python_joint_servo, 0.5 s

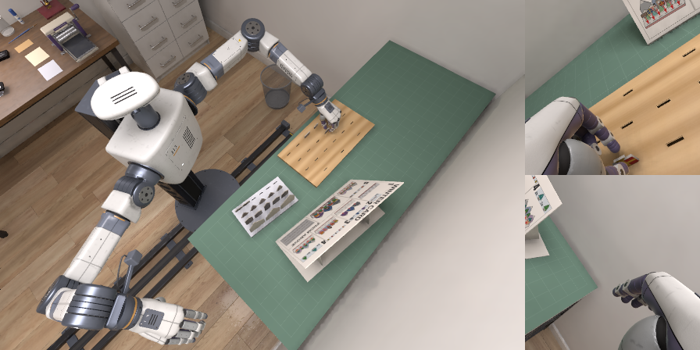R joints 12 96 34 103 97 -97 16, 402 -478 1164, 0 0 -100, 100 0 0, 96, tips 15 -12 123, 21 106 124, 4 106 125, -13 107 122, -28 104 102. L joints 105 65 -120 93 90 -32 9, 623 356 846, 8 -3 -100, -93 35 -9, 4, tips 15 -33 125, 16 -60 125, 7 -44 74, -10 -40 66, -21 -39 60. Torso joints 587. Base. Camera 629 -346 1877, -19 35 -92, 94 32 -8
right.servo_j([0.211, 1.679, 0.593, 1.789, 1.701, -1.701, 0.280])
right.gripper.move(0.096)
right.move_thumb(0.015, -0.012, 0.123)
right.move_index(0.021, 0.106, 0.124)
right.move_middle(0.004, 0.106, 0.125)
right.move_ring(-0.013, 0.107, 0.122)
right.move_little(-0.028, 0.104, 0.102)
left.servo_j([1.831, 1.132, -2.091, 1.617, 1.563, -0.553, 0.158])
left.gripper.move(0.004)
left.move_thumb(0.015, -0.033, 0.125)
left.move_index(0.016, -0.060, 0.125)
left.move_middle(0.007, -0.044, 0.074)
left.move_ring(-0.010, -0.040, 0.066)
left.move_little(-0.021, -0.039, 0.060)
torso.move(0.587)
base.move(0.000, 0.000, 0.000)

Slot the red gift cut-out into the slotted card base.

right.servo_j([0.211, 1.675, 0.592, 1.792, 1.699, -1.701, 0.280])
left.servo_j([1.813, 1.123, -2.110, 1.611, 1.547, -0.517, 0.171])
left.gripper.move(0.000)
left.move_thumb(0.015, -0.043, 0.125)
left.move_index(0.016, -0.052, 0.126)
left.move_ring(-0.010, -0.040, 0.065)
torso.move(0.588)
